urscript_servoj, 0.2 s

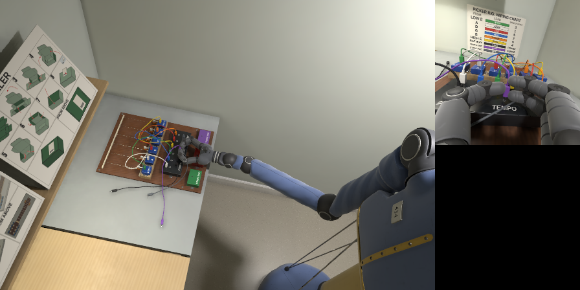R joints 6 2 26 78 -20 1 80, 896 -488 70, 99 -9 -9, -8 -99 12, 4, tips 0 -15 159, 15 10 160, -15 12 161. Torso joints 936. Base. Camera 726 440 1557, -1 -56 -83, -98 -16 12
servoj([0.1047, 0.0371, 0.4479, 1.3560, -0.3513, 0.0105, 1.3986])
rq_move(249)
set_thumb([0.000, -0.015, 0.159])
set_index([0.015, 0.010, 0.160])
set_middle([-0.015, 0.012, 0.161])
set_torso([0.936])
set_base([0.000, 0.000, 0.0000])

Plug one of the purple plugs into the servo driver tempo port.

servoj([0.1022, 0.0301, 0.4476, 1.3565, -0.3361, 0.0083, 1.3871])
rq_move(255)
set_thumb([0.000, -0.003, 0.152])
set_index([0.015, 0.001, 0.155])
set_middle([-0.015, 0.002, 0.155])
set_base([0.000, 0.000, -0.0001])
